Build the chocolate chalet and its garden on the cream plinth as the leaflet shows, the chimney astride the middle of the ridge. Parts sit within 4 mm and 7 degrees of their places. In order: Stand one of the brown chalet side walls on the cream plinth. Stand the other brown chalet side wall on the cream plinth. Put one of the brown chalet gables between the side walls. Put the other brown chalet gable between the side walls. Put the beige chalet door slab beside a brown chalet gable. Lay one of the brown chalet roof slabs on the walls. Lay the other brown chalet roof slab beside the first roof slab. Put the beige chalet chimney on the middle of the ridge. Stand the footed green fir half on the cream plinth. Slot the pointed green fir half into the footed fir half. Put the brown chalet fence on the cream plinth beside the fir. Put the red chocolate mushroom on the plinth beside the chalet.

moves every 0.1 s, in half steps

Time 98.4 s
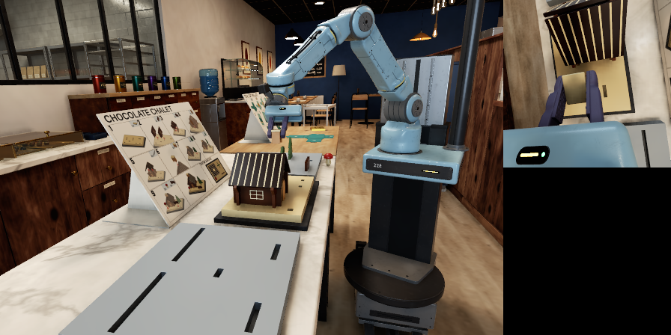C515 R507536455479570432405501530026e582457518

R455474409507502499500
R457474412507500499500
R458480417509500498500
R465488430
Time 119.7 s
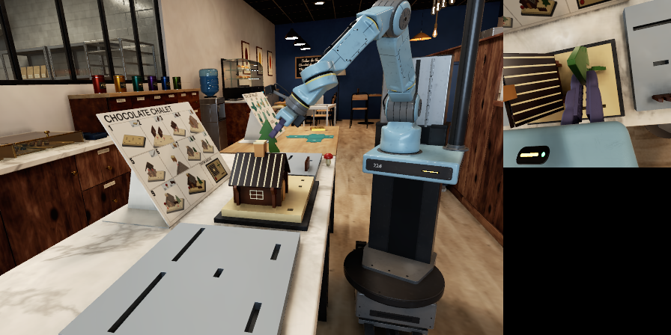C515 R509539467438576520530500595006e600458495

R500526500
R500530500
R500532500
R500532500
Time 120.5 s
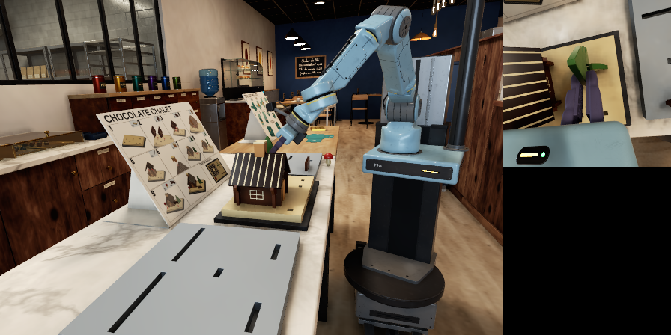C515 R509551467437575520531501595006e598464489

R500528500
R501530499
R500530500
R500526500
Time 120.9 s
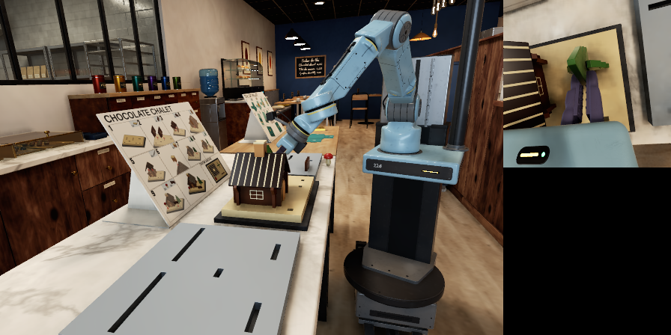C515 R509557467437575520531501595006e597468487

R500516500
R500510500
hold
hold
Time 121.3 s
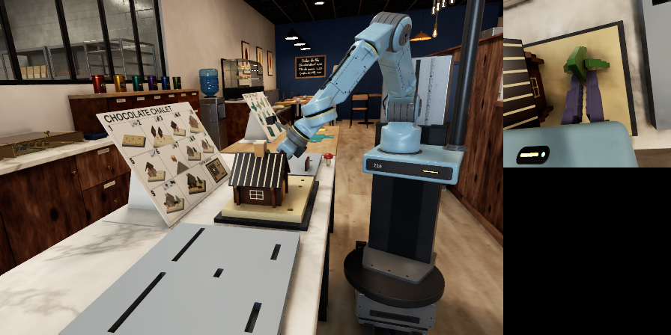C515 R509560467437575520531501595006e597469485

R500502500500500500511
hold
hold
hold
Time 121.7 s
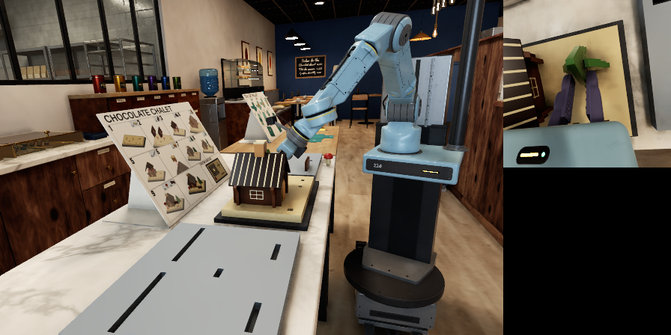C515 R509560467437575520531501595017e597469485

hold
R501500504
R502500506
hold
hold
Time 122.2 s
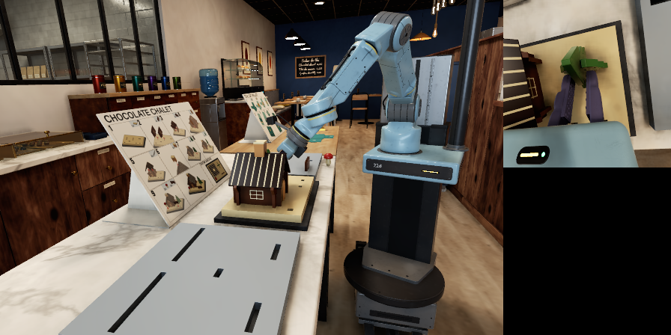C515 R509560468437575520531501595017e597469485

hold
R503494500
R509488498
R517480495
R526474496501496499513
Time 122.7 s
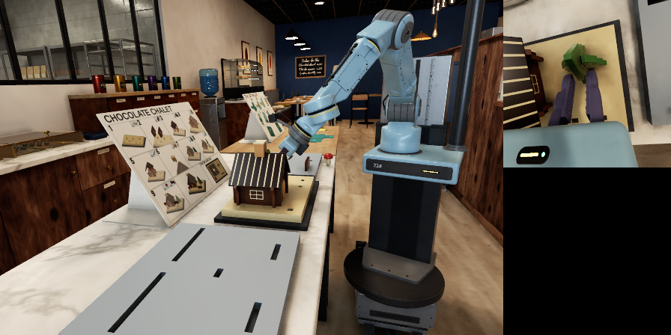C515 R511558467437575520531501595017e599467486

R528472502500486497500
R525478507499478496500
R520488514500472494500
R514498519500468494500
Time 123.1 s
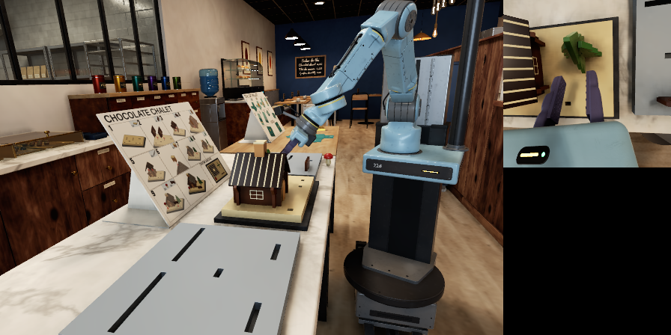C515 R517553469437577510516500599030e603459492

R513500523499464493500
R514502525499462493500
R514502525500464494500
R516504524500464494500
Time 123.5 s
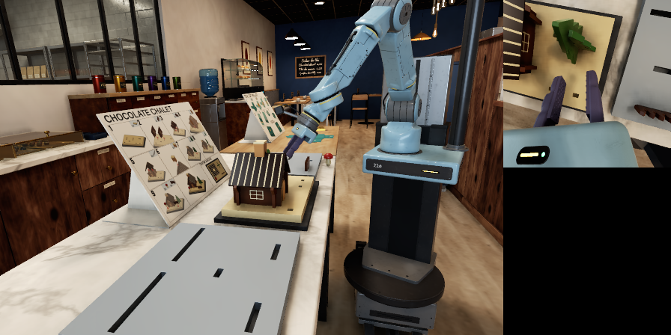C515 R520553474440580493488500599030e602454499

R517506528500462494500
R516506531500462494500
R517510528503464495500
R516510531502464496500
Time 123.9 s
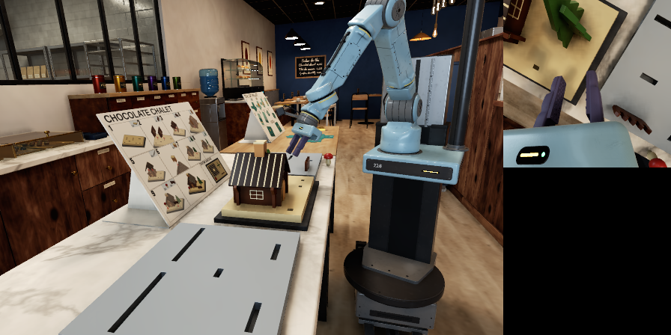C515 R523555480448582478461499592030e601450506

R519510531502464496500
R519508534501464499500
R519508537501462499500e484494530
R523510538500462500500
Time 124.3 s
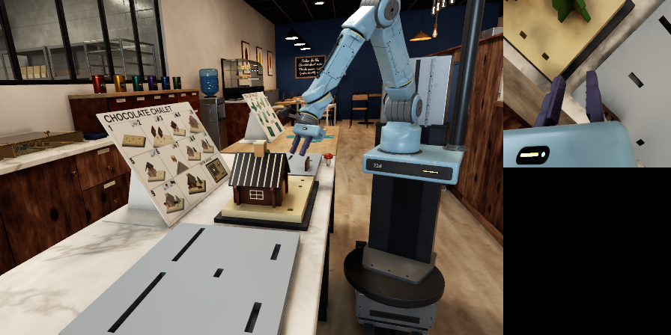C515 R528556487457584466437499577030e598449512

R523512541499464501500
R523512541499464501500
R524510545496464501500
R527512551494464502500
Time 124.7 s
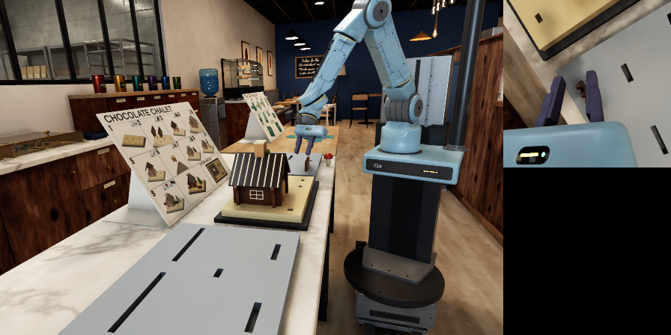C515 R533559497467582454418499557030e594448518

R528514553491464505500
R529516554490466506500
R523516544490474504500
R518518529491480502500
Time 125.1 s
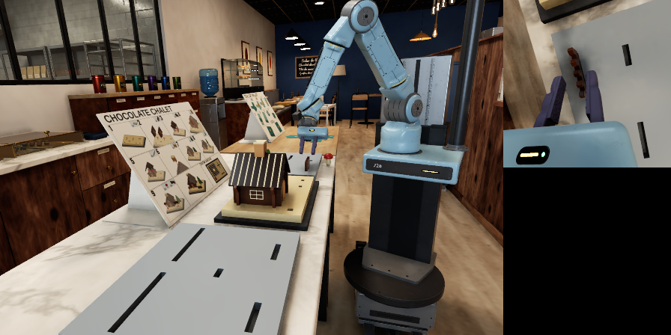C515 R539562508477577441406499535030e587450525

R509518513496488501500
R503514503497494500500
hold
hold
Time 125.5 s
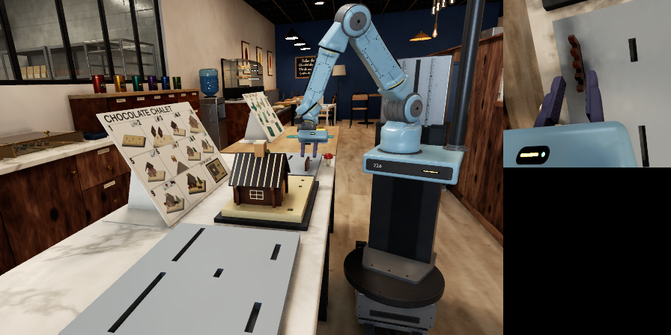C515 R540565509480576438404499530030e583453527

hold
hold
R500506494501500501500
R501512489
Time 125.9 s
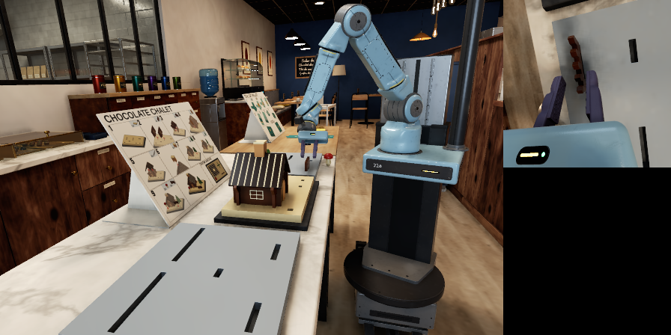C515 R540566508480576438404499530030e583453526

R501520483
R498526480
R500526479
R503518482
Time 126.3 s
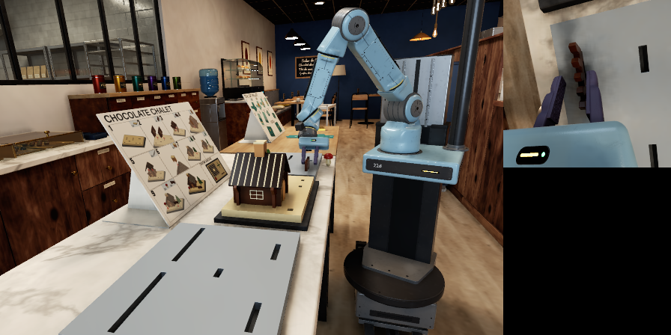C515 R540571504480576438404499530030e580457523

R505510488
R505506493
hold
hold
hold
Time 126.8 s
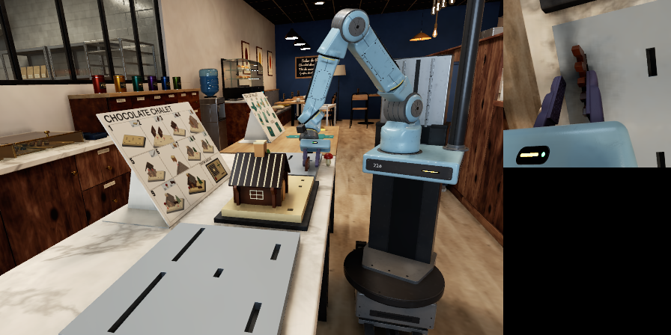C515 R541572503480576438404499530030e580458521

R500498500500500503478
hold
R500500500500500500500
hold
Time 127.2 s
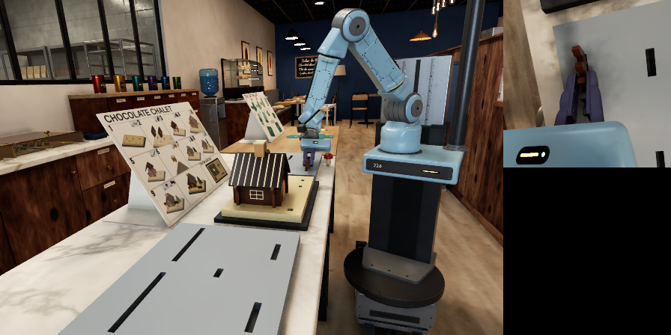C515 R541572503479576438404498530008e580457521

hold
R500500500500500500497
hold
hold
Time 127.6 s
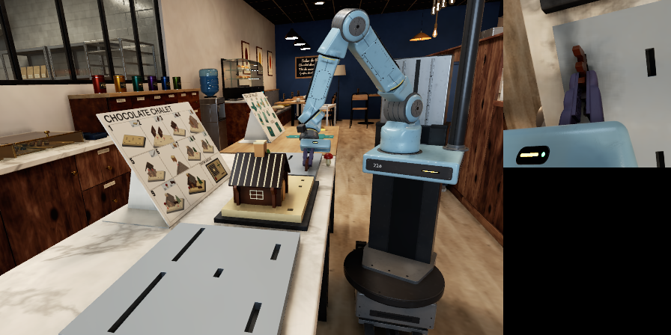C515 R541572503479576438404498530007e580457522

R500496500
R500488500
R500474497
R496464490
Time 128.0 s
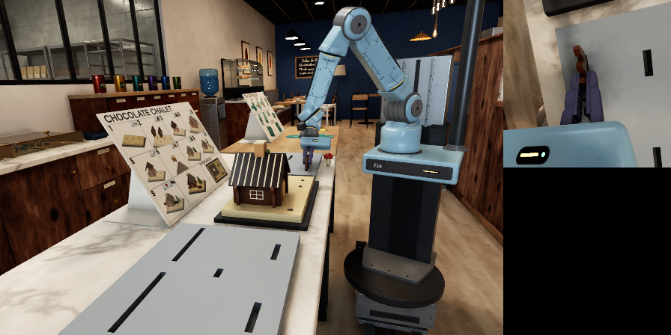C515 R541569503479576438405498530006e582455522

R490462471
R485466449
R481476424499500499500
R475488408
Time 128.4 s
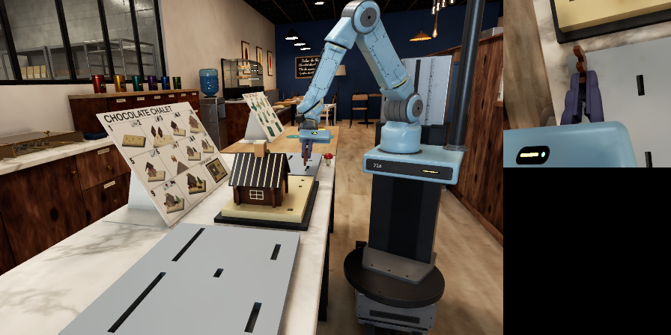C515 R538562492479576438404498530006e588452520

R471494400
R472494399500502497500
R472494399
R473498403
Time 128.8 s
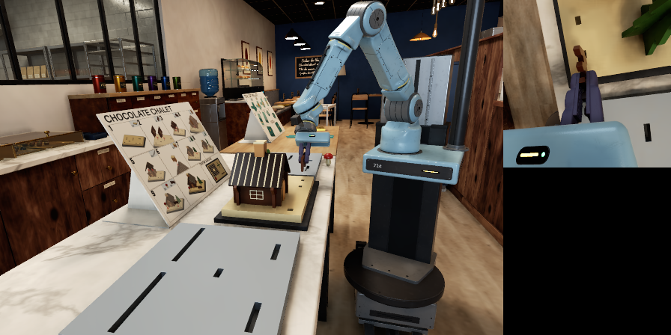C515 R531560470480576438405500531006e589456510

R478502418
R484508439
R488510465
R495510483
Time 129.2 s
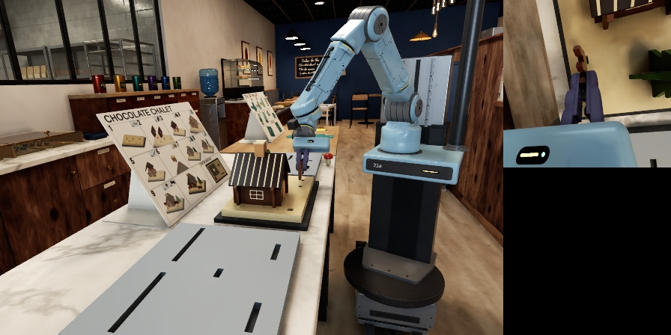C515 R528562456480576438405500530006e588460504

hold
R500502500
hold
hold
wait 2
